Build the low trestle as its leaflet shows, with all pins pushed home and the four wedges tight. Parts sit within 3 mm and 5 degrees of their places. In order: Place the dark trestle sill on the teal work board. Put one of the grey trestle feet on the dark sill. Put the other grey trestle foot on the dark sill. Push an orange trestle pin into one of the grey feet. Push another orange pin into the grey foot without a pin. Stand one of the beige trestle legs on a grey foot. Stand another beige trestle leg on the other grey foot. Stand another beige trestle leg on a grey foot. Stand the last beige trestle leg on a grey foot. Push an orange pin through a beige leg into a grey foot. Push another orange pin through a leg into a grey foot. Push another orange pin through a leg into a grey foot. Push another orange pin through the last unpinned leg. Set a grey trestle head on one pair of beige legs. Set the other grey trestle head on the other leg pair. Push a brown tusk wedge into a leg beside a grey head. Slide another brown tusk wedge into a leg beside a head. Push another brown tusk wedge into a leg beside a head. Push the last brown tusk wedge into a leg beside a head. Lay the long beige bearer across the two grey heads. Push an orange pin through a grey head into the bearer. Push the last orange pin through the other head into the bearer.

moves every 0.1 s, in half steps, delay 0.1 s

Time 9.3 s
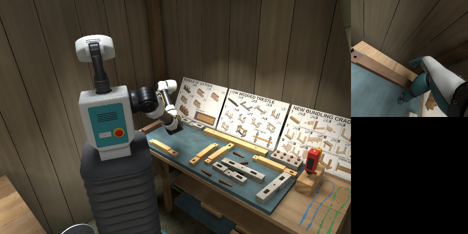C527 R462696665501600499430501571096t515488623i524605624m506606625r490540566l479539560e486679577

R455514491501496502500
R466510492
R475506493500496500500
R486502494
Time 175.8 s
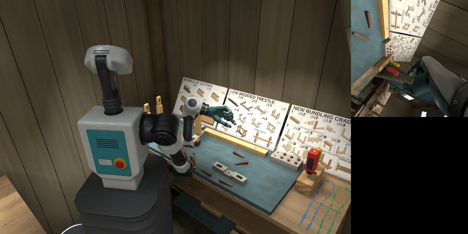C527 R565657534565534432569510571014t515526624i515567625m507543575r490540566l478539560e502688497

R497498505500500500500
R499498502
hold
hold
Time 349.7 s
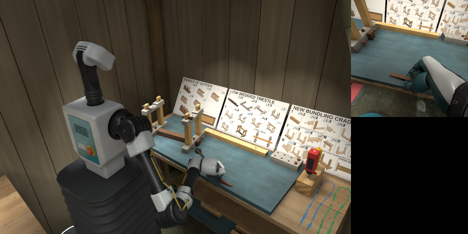C527 R537724524470588536578500563003t515532624i516558626m506543574r490540566l479539559e490679422

Rt500501500i500497499
Rt501505498i501492497m500500499r500500499
Rt501511496i502488495m500500497r500500497l500500498
Rt502515495i503486494
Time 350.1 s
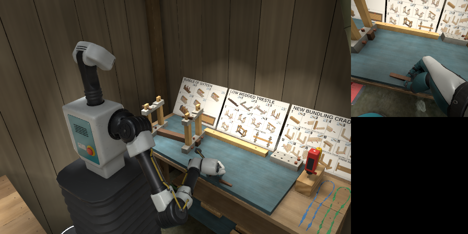C527 R537724524470588536578500563002t515533624i516555626m506543572r490540565l479539559e490679422

Ri502487495m500500497r500500497l501500497
Ri502486495m500500497r500500497
Rm500500497r500500497l501501498
Rm500500497r500500497l500500498
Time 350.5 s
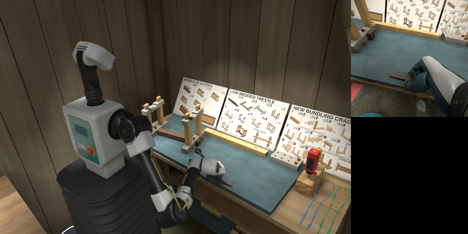C527 R537724524470588536578500563001t515533624i516555626m506543569r490540561l479539555e490679422

hold
Rm500500497r500501497l500500498
hold
R498490501
R499478502m500501498r499501498l500501499
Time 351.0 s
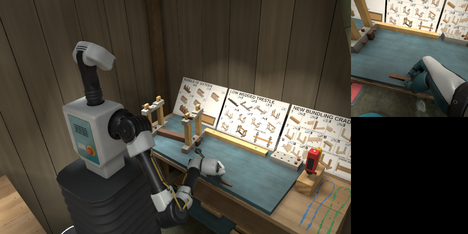C527 R537724524470588536578500563001t515533624i516555626m506544565r491541558l479540553e490679422

R500448506
R501422516499498498500
R508406554499494498500m500501499r500502499l500501499
R515408596502490499500
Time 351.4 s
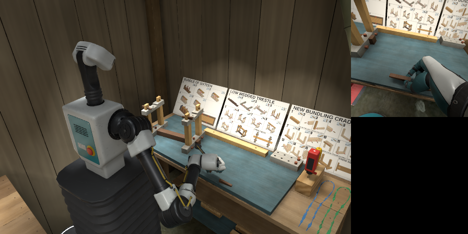C527 R537713526471589536577500564002t515533624i516555626m506545563r490542556l478541552e498675422

R520412626502486499500
R520416634499484498500
R518416635499484498500
R519418632499484498500
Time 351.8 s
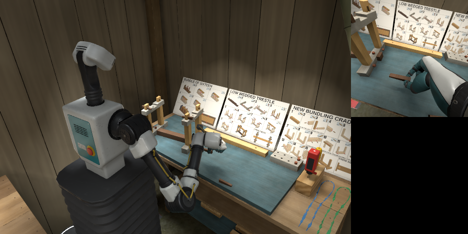C527 R541696549468589534571499570002t515533624i516555626m506546563r490543556l478541551e498688460

R519416630499484498500
R519414630499484498500
R516416629499486498500
R516416629501486498500
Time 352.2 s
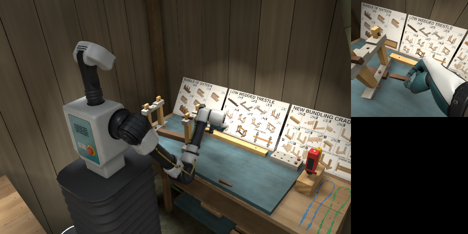C527 R545681575464589530563499578002t515533624i516555626m506546563r490543556l478541551e500680496

R516420627501486498500
R513428619501488498500
R503458591501492498500
R494492554501496498500
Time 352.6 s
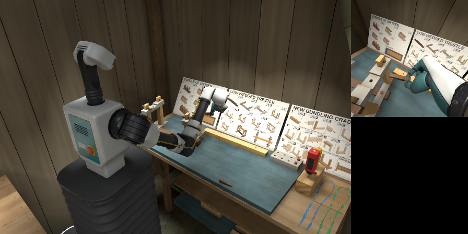C527 R547667599462589526555499584002t515533624i516555626m506546563r490543556l478541551e502661518

R489512524
R492510509
R494506502
hold
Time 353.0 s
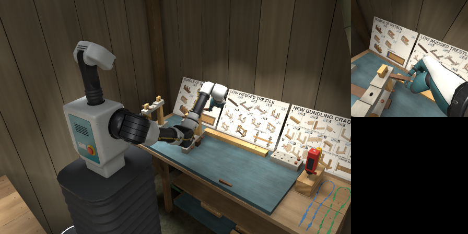C527 R546668604462589526554498584002t515533624i516555626m506546563r490543556l478541551e501661520

hold
hold
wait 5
R497494497
R494494495
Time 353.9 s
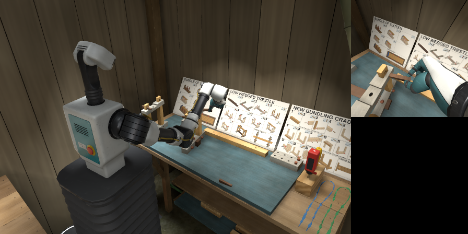C527 R546669604463589526554498584002t515533624i516555626m506546563r490543556l478541551e501661520

hold
hold
hold
R487498506501508502500
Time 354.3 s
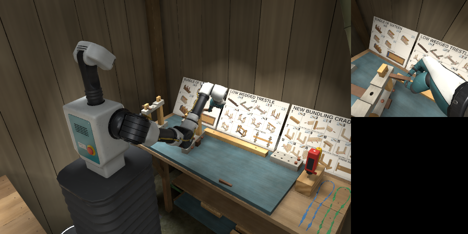C527 R546669604463589526554498584002t515533624i516555626m506546563r490543556l478541551e501662520

R478498511501514502500
R480498508
Rt503514496
hold
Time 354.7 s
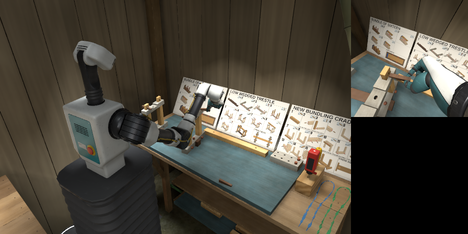C527 R543669605464589528559498581002t515533624i516555626m506546563r490543556l478541551e497663521

R498496499
hold
hold
hold
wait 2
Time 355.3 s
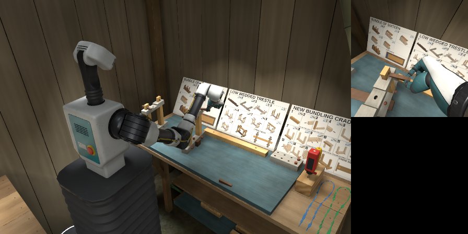C527 R543669605463589528559498581002t516533624i516555626m506546563r490543556l478541551e497663521

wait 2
R496498501
R494498502500498500500
R493498504500496500500
R489496505
R487496506
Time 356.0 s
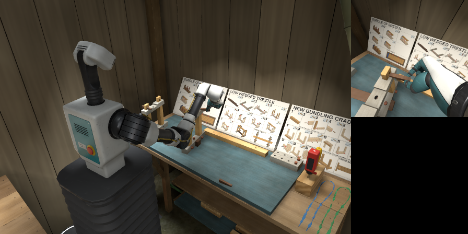C527 R543669606463589528558499582002t516533624i516555626m506546563r490543556l478541551e497663521

R485498507
R485498507
R485498507
R487498504
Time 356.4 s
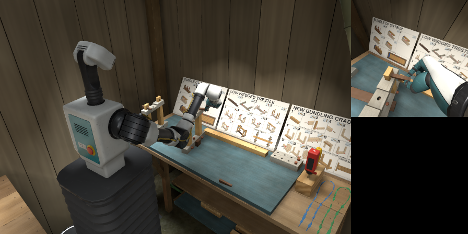C527 R541669607463589528558499582002t516533624i516555626m506546563r490543556l478541551e495663522

R487498504
R487496506
R485496507
R485496507
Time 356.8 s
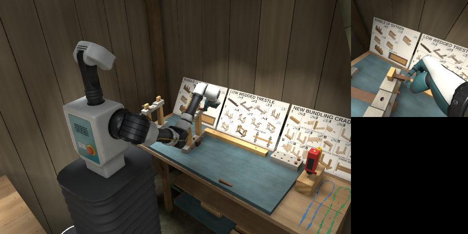C527 R539669609463589528558499582002t516533624i516555626m506546563r490543556l478541551e494663523

R485498507
R487498506
R487498506
R487498506
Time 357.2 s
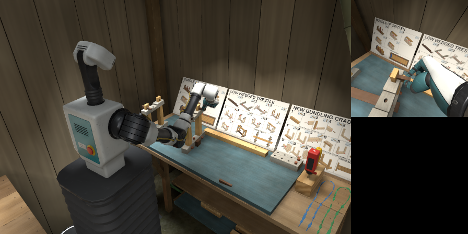C527 R537669610463589528558499582002t516533624i516555626m506546563r490543556l478541551e492663524

hold
hold
R496496499
hold
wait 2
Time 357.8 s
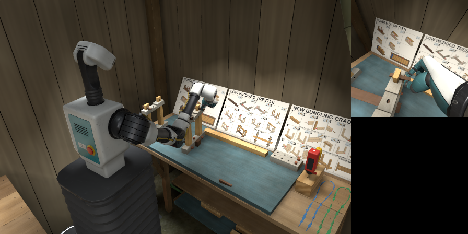C527 R535669611463589528558499582002t516533624i516555626m506546563r490543556l478541551e491663524

hold
Rt501510497i501490496
Rt500503499i500497499
Rt500499500i500501500
Rt500497500i500503500
Rt501495500i500506500m500500501
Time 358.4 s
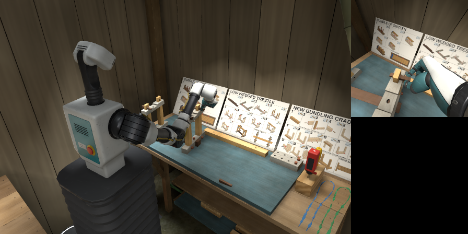C527 R535669611463589528558499582004t515532624i516557626m506546563r490543556l478541551e491663524

Rt500490500i499513499m500501503r500499502l501498503
Rt500494500i499510499m500498506r500498506l501498505
Rt499499500i499505500m500496506r500498504l500499504
Rm500499506r500498506l500500502
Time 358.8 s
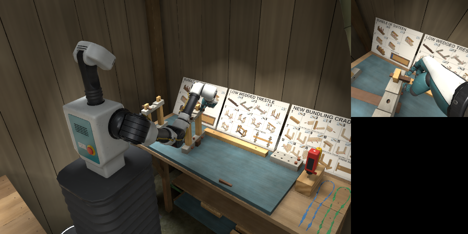C527 R535669611463589528558499582017t515524624i515568625m507544568r490542560l479539555e491663524

Rm500500505r500499505l500500502
hold
Rr500500502l500500502
Rm500500501
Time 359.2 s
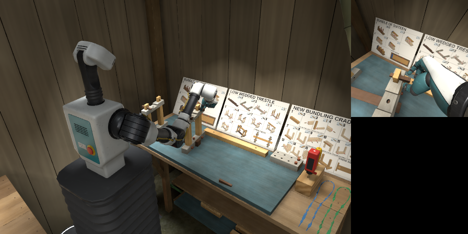C527 R535669611463589528558499582015t515526624i515568626m507543573r490540565l478540558e491663524

R498496499l501500502
R517496501
R545496503
R550494506
hold
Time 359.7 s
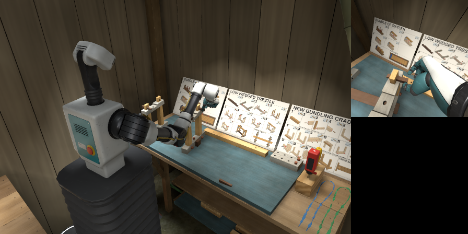C527 R541669611463589528557499582015t515526624i515568626m507543574r490540566l479539559e496659524

R499496504500500500500
R487496504
R485496505
R489496504
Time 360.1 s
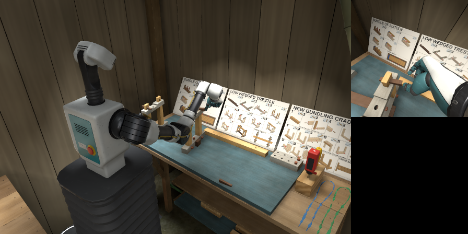C527 R542669612463589527557499582015t515526624i515568626m507543574r490540566l479539559e496659525

R491496505
R489496505
R491496505
hold
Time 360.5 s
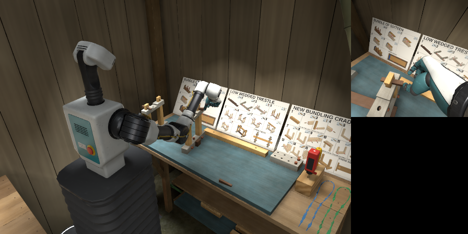C527 R541669613463589527557499582015t515526624i515568626m507543574r490540566l479539559e495659526

hold
hold
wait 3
R494498500
hold
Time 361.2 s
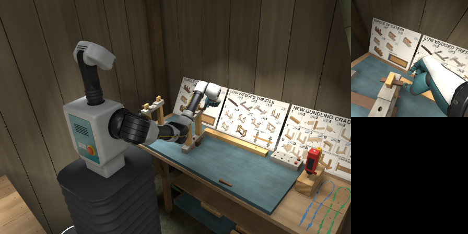C527 R540669613463589527557499582015t515526624i515568626m507543574r490540566l479539559e495659526

R492496500
R494496500
R494496500
R493498498
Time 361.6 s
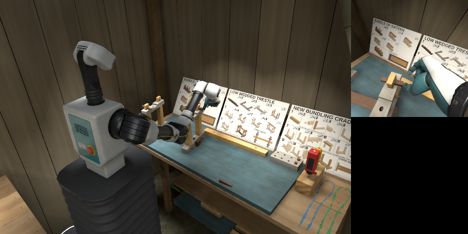C527 R540669613463589527557499582015t515526624i515568626m507543574r490540566l479539559e495659526

hold
hold
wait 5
R501490498
R506482492
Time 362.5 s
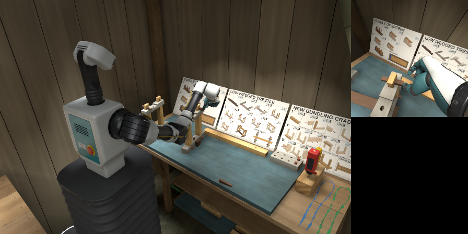C527 R539669613463589527557499582015t515526624i515568626m507543574r490540566l479539559e494659526

R516472476499500498500
R524470455496500495500
R519498417490500488500
R508534383485500479500
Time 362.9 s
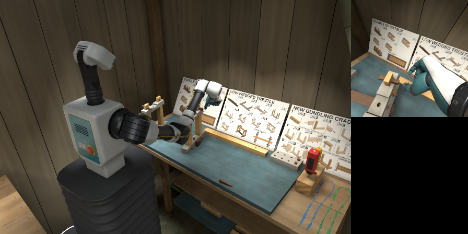C527 R543665607465590526557499582015t515526624i515568626m507543574r490540566l479539559e498661522

R500560362482500476500
R500562356482500474500
R500562358480500477500
R500564358480500475500
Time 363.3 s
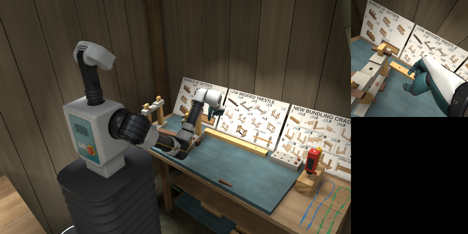C527 R545676580480597516558498581015t515526624i515568626m507543574r490540566l479539559e494678505

R501564360480498475500
R500566358480498475500
R501564360480500475500
R501564360480500475500
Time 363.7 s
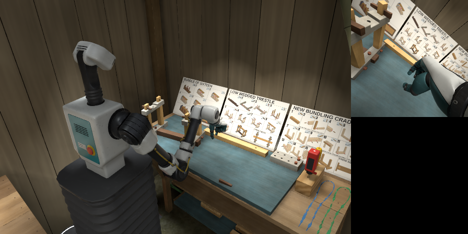C527 R547690552497600504557499582015t515526624i515568626m507543574r490540566l479539559e492690480

R500564358480500475500
R500564362480500477500
R499562375483500478500
R500560391486500481500
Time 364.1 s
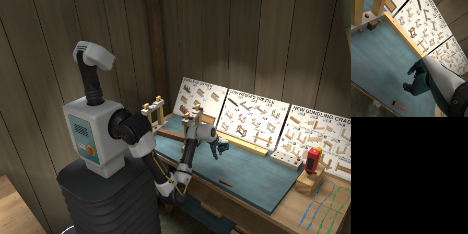C527 R548703524514599491558500582015t515526624i515568626m507543574r490540566l479539559e490690445

R499558429490500488500
R500554465494500494500
R500536492
hold
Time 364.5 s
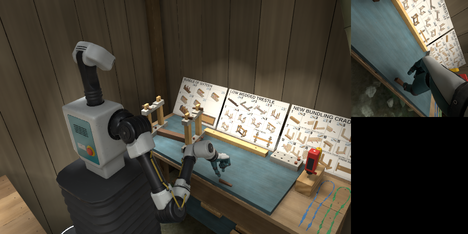C527 R549714511521597485558500582015t515526624i515568626m507543574r490540566l479539559e487686431

hold
hold
R498498501
hold
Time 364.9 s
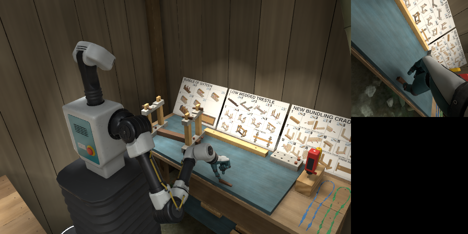C527 R549715511521597485557500582015t515526624i515568626m507543574r490540566l479539559e486686431

hold
hold
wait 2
R500498506
hold
